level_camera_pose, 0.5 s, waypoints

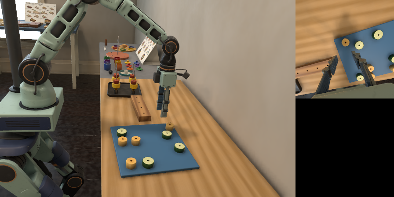R 104 469 920, 0 100 0, 22 0 -98, 56. Base. Camera 578, 4 42 91, 100 -9 0
R526617480500600500522500402056 B500500500

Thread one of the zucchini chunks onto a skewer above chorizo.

R533626462500600499522499403056
